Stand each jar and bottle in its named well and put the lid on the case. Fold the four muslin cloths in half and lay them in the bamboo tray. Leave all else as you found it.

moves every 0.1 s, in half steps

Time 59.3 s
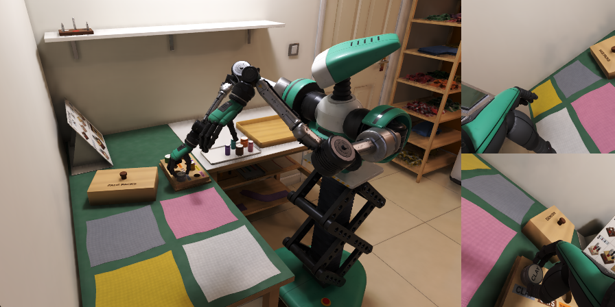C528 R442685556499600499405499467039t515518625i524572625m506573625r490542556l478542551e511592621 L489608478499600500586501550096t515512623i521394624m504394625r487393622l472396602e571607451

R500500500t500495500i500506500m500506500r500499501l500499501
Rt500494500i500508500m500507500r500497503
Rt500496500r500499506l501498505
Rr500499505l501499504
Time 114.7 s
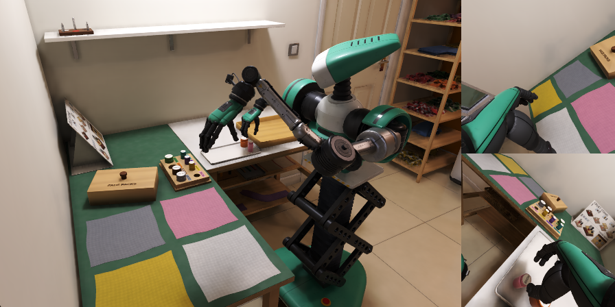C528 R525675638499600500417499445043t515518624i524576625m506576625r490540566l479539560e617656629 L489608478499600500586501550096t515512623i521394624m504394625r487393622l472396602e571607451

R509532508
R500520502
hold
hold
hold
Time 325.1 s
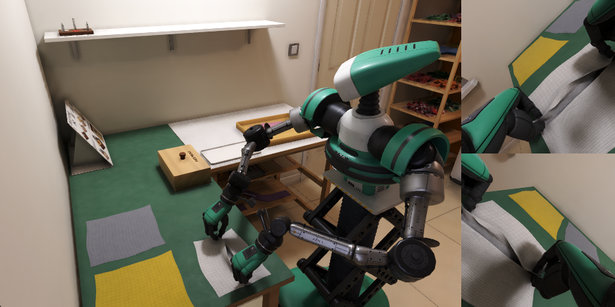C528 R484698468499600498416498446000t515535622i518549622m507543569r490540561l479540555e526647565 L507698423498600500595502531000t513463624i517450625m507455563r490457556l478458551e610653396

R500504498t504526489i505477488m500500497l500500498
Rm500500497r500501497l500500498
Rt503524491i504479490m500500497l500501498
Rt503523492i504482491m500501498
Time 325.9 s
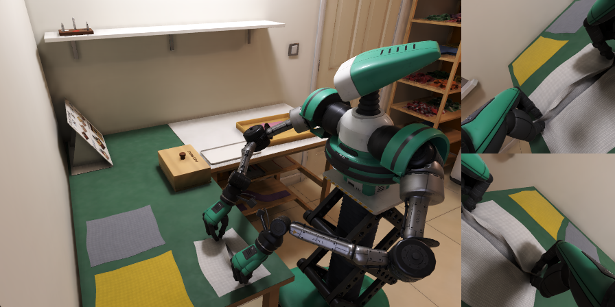C528 R484698468499600498416498446000t515533624i519547624m507545563r490542556l478541551e526647565 L507698423498600500595502531000t513463624i517450625m507455563r490457556l478458551e610653396

Rt501507499i499496499
Rt502508499m500500501r500501501l500500501
Rm500500503r500500502l501499502
Rt501507499i500497499m500499504r500499503l501499503
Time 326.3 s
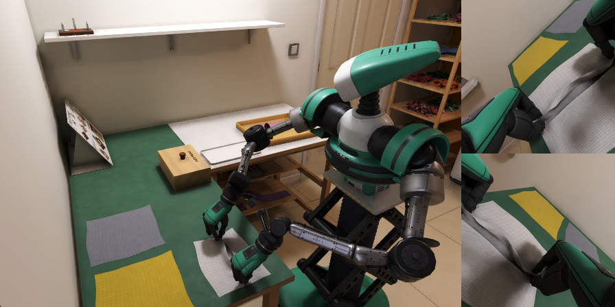C528 R484698468499600498416498446000t514533625i517548625m507545565r490542557l478541552e526647565 L507698423498600500595502531000t513463624i517450625m507455563r490457556l478458551e610653396

Rt502511497i501493497m500499504r500499504l501499503
Rt502517495i502487494m500500502r500500502l500500501
Rt503521493i503482492m500500499r500501499l500500499
Rm500500497r500501497l500501498
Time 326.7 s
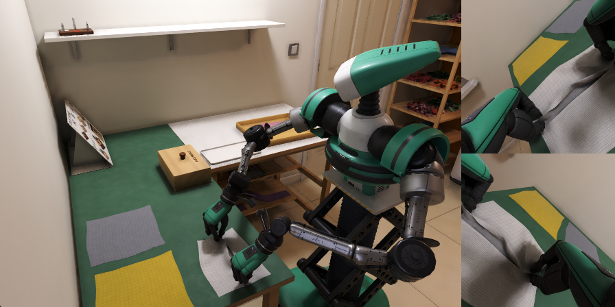C528 R485698468499600498416498446000t514535625i520547625m507544567r490542559l478541554e526647565 L507698423498600500595502531000t513463624i517450625m507455563r490457556l478458551e610653396

R498502500m500500497l500501498 L500502500
R498498502t503521493i501483492m500501498r500501498l500501498 L500500500
R498494502m500501498 L500496500
R498490500r500500499 L500490500
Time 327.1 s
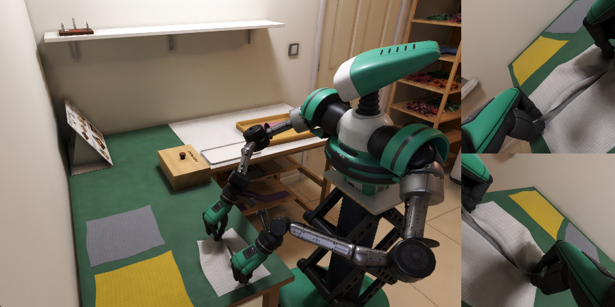C528 R484697468499600499416498446000t513535625i518547624m507545563r490543557l478542551e526647565 L507698423498600500595502531000t513463624i517450625m507455563r490457556l478458551e610653396

R500486500r500500499 L500486500
R500482500 L500482500
R500480500 L500478500
R500476500 L500476500
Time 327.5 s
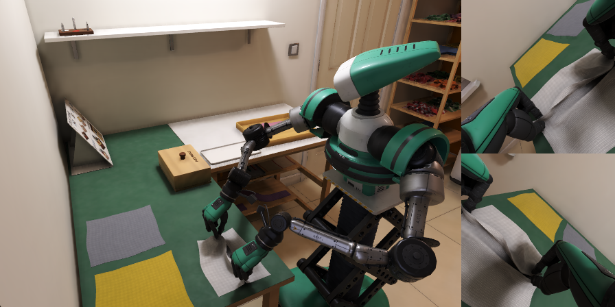C528 R484694468499600498416498446000t512535625i518547624m507545563r490543556l478542551e526646565 L507695423498600499595502531000t513463624i517450625m507455563r490457556l478458551e610652396

R500474502 L500474500
R500470502 L500470500
R500466500 L500464500
R500460498e490480498 L500460500
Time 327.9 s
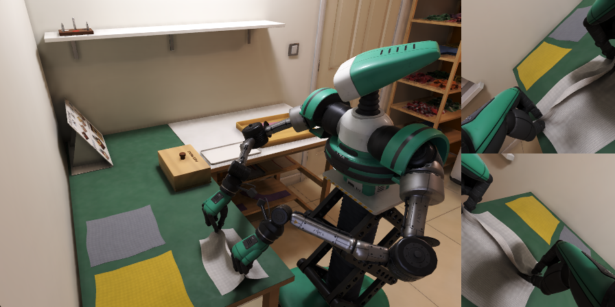C528 R484687468499600498416498446000t512535625i518547624m507545563r490543556l478542551e525644566 L507687423498600500595502531000t513463624i517450625m507455563r490457556l478458551e609650395

R500458500 L500460500
R500458500 L500458500
R500458500 L500458502
R500458500 L500458502
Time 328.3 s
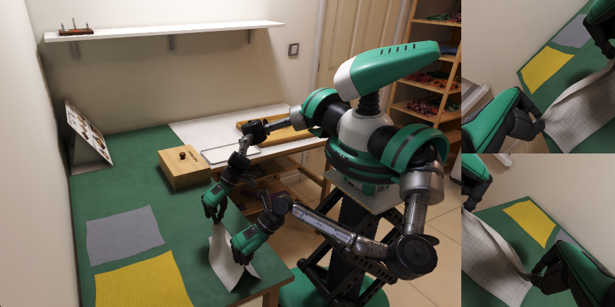C528 R484678468499600498416498446000t512535625i518547624m507545563r490543556l478542551e523640566 L507679423498600499595502531000t513463624i517450625m507455563r490457556l478458551e607647394

R500462500 L500462500
R500466500 L500464500
R500470500 L500472500
R500478500502500500500 L500478500
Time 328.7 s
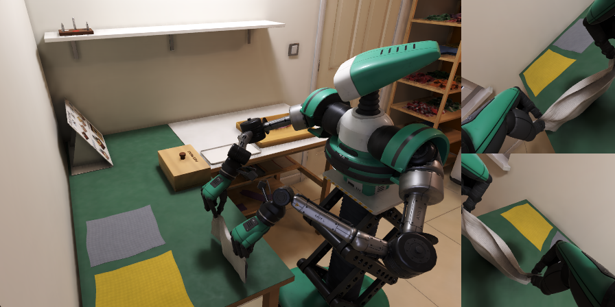C528 R484672468499600498416498446000t512535625i518547624m507545563r490543556l478542551e522638565 L506673423498600499595502531000t513463624i517450625m507455563r490457556l478458551e606645393

R502486500 L500484500
hold
R500498500
hold
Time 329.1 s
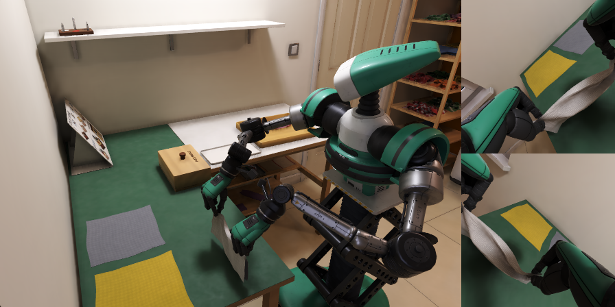C528 R484670468499600499416499446000t512535625i518547624m507545563r490543556l478542551e522638565 L506671423498600499595502531000t513463624i517450625m507455563r490457556l478458551e605645393

hold
hold
hold
hold
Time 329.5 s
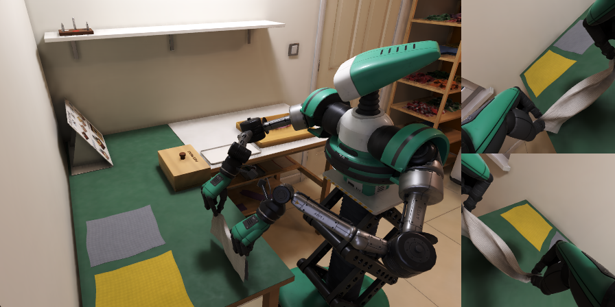C528 R484670468499600499416499446000t512535625i518547624m507545563r490543556l478542551e522638565 L506671423498600499595502531000t513463624i517450625m507455563r490457556l478458551e605645393

hold
hold
hold
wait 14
R500492502498500502500 L500492500500500502500e501492496
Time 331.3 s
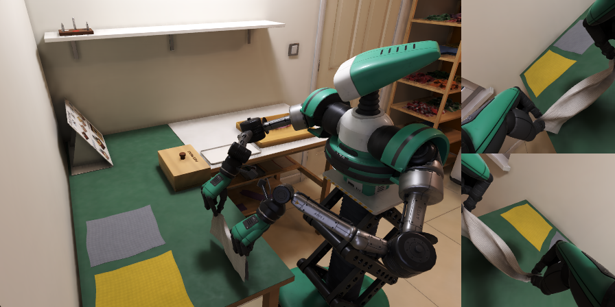C528 R484670468499600499416499446000t512535625i518547624m507545563r490543556l478542551e522638565 L506671423498600499595502531000t513463624i517450625m507455563r490457556l478458551e605645393

R499484504497500504500 L500484502497500504500
R499476506497502505500 L500474502497500505500
R501470506496502507500 L499470504497500505500
R501464506496500507500 L498464502496500507500
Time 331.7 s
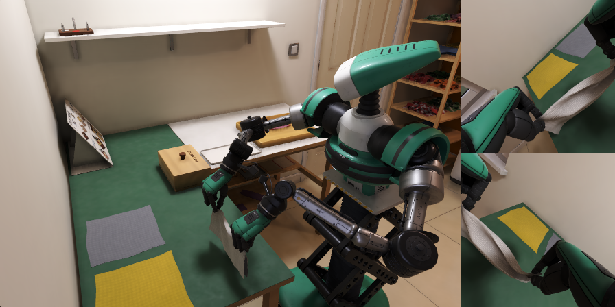C528 R484666469495600497415494447000t512535625i518547624m507545563r490543556l478542551e522636566 L506666423494600497595506531000t513463624i517450625m507455563r490457556l478458551e605643393

R498464508498500508500 L497464504496500507500
R498464508498502508500 L497462504496500507500
R498464508496502509500 L497462504496500507500
R501462506496500509500 L499462504496502507500
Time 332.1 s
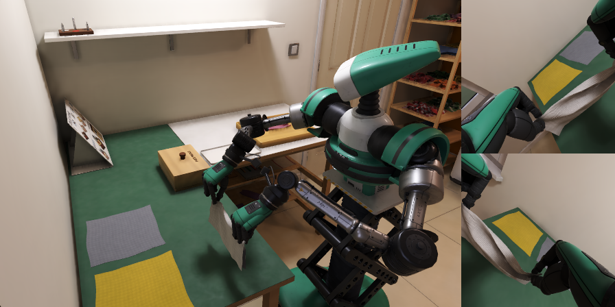C528 R484658470489599495415488448000t512535625i518547624m507545563r490543556l478542551e521634568 L505658424489599495594512530000t513463624i517450625m507455563r490457556l478458551e604641392

R498462508496500507500e498484512 L499464504496502507500
R498464508496502507500e496482509 L498464502496500507500
R499468506496502507500 L498466502496500507500
R501474504497500505500 L497472504497500505500
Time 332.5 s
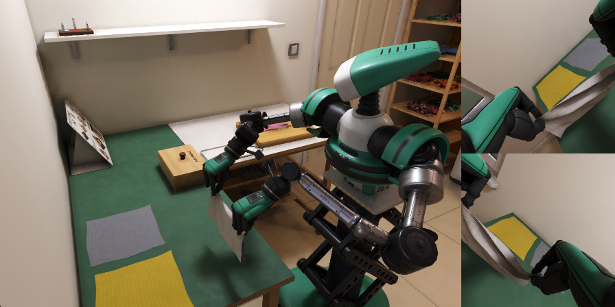C528 R483651472483598492416481449000t512535625i518547624m507545563r490543556l478542551e521632570 L505651424483598492594518529000t513463624i517450625m507455563r490457556l478458551e603640392

R499480504497500504500 L500480502497500505500
R500490502500500502500
hold
L500500500
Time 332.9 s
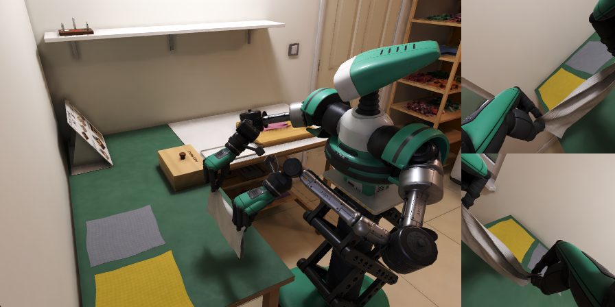C528 R483648472481598491416479449000t512535625i518547624m507545563r490543556l478542551e521631571 L505648425481598491593521529000t513463624i517450625m507455563r490457556l478458551e603639392

hold
hold
hold
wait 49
B500500499
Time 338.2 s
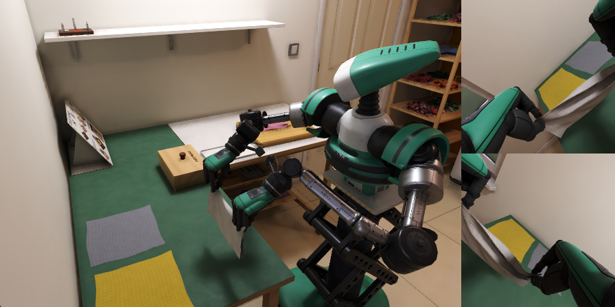C528 R483648472481598491416479449000t512535625i518547624m507545563r490543556l478542551e521631571 L504648425481598491593521529000t513463624i517450625m507455563r490457556l478458551e603639392

B500498495
B501496488
L500498502 B502494480
B502492473
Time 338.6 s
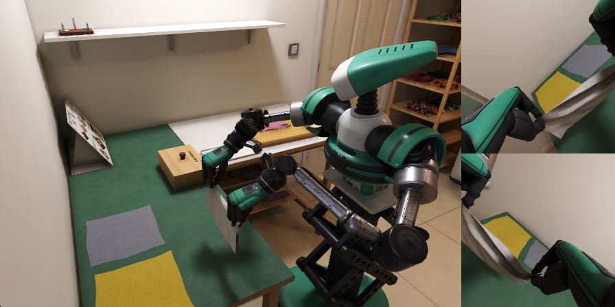C528 R480648480481598492414479453000t512535625i518547624m507545563r490543556l478542551e522631575 L500648431480598492595521525000t513463624i517450625m507455563r490457556l478458551e598639393

B502489467
B503488460
B504486454
B504484448
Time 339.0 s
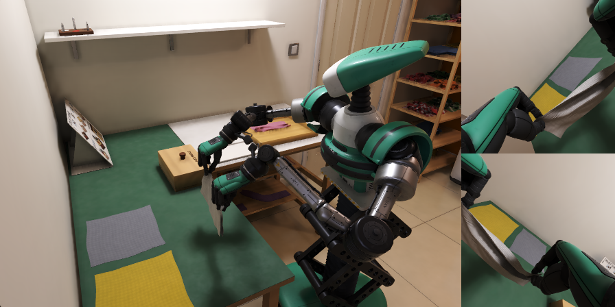C528 R475648502480598495409479463000t513535625i518547624m507545563r490543556l478542551e527631590 L488648451480598495597521513000t513463624i517450625m507455563r490457556l478458551e582639401

R500500502 B504482443
B504480437
B504478432
B504477428
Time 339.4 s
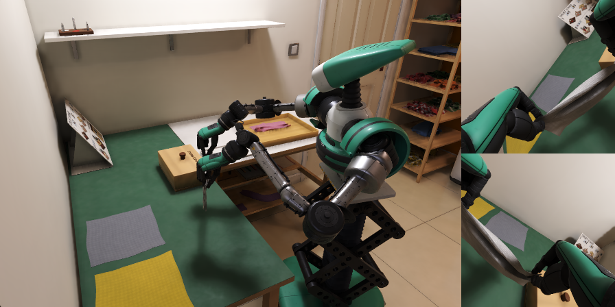C528 R472648537479598498404480481000t513535625i518547624m507545563r490543556l478542551e539631613 L475648485479598498598521495000t513463624i517450625m507455563r490457556l478458551e559639417

B505477424
B505476421
B505474418
B505473416
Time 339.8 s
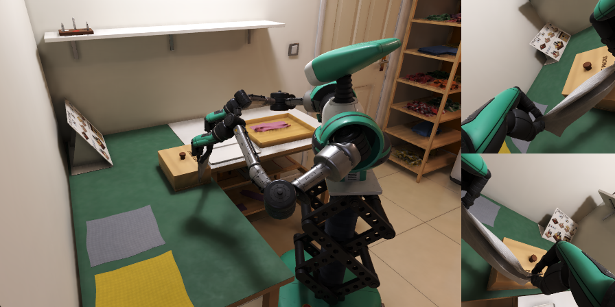C528 R477648580480598503402480504000t513535625i518547624m507545563r490543556l478542551e560631638 L468648529479598503594521472000t513463624i517450625m507455563r490457556l478458551e535639443

B505473414
B505473413
B505473413
B505473413
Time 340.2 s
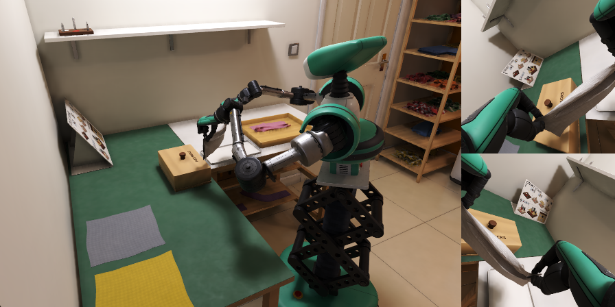C528 R494648625481598508406480529000t513535625i518547624m507545563r490543556l478542551e589631659 L472648577481598508584521449000t513463624i517451625m507455563r490457556l478458551e515639477

B505473414
B505473415
B505474417
B505475419
